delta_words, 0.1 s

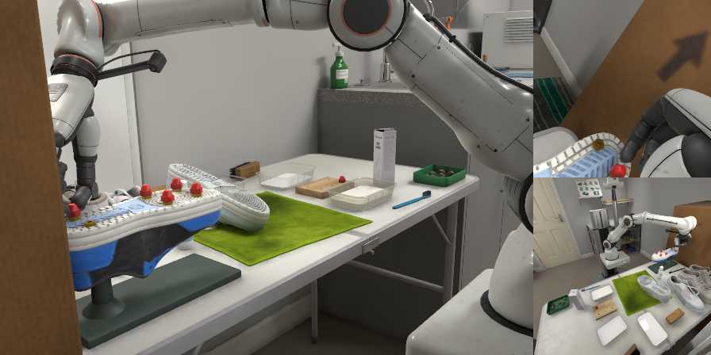R -275 217 677, -1 100 -3, -19 -3 -98, 9, tips 24 45 155, 25 88 157, 9 62 105, -14 57 94, -30 55 85. Base. Camera 1072, -1 24 97, 100 3 0

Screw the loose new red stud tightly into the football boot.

R right 0 tipaway 0t500500500i500500500m500501500r500500499l500500500 B500500500
